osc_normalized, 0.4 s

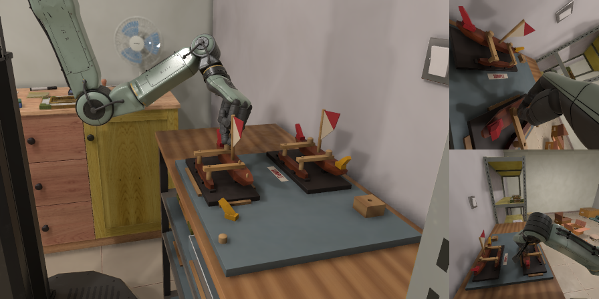R 524 -153 951, -21 -28 -94, 63 -77 9, 0, tips 19 49 148, 23 63 150, 8 53 87, -13 48 77. Camera 337 -1093 1293, 17 92 -36, 98 -17 3

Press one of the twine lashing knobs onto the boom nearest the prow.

[0.001, 0.000, -0.084, 0.008, 0.004, 0.000, 1.00, -0.003, -0.024, 0.007, -0.003, 0.015, 0.008, 0.006, 0.000, -0.022, 0.000, 0.007, -0.016]
